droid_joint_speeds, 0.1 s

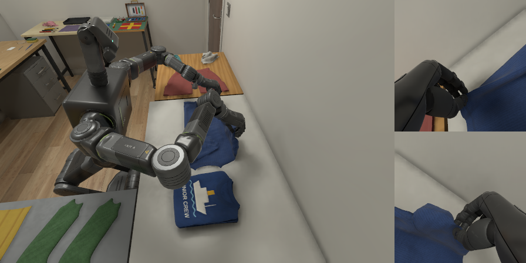R joints 107 33 -92 100 -124 76 -108, 599 -93 106, 9 0 -100, 100 1 9, 0, tips 16 42 123, 21 57 126, 4 55 124, -12 51 122, -28 53 109. L joints 88 62 -84 119 36 -64 69, 563 248 52, 27 0 -96, -96 0 -27, 0, tips 17 -45 122, 21 -59 126, 4 -55 125, -12 -50 122, -28 -52 109. Torso joints 180. Base. Camera 403 -666 709, 3 70 -72, 100 -7 -2

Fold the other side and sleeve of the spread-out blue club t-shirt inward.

[0.04, 0.18, 0.02, 0.49, -0.09, 0.19, 0.27, 1.00, 0.000, 0.000, 0.000, 0.000, 0.000, 0.000, 0.000, 0.000, 0.000, 0.000, 0.000, 0.000, 0.000, 0.000, 0.000, -0.08, 0.08, 0.00, 0.14, -0.26, 0.01, 0.13, 1.00, 0.000, 0.000, 0.000, 0.000, 0.000, 0.000, 0.000, 0.000, 0.000, 0.000, 0.000, 0.000, 0.000, 0.000, 0.000, 0.000, 0.000, 0.000, 0.00]
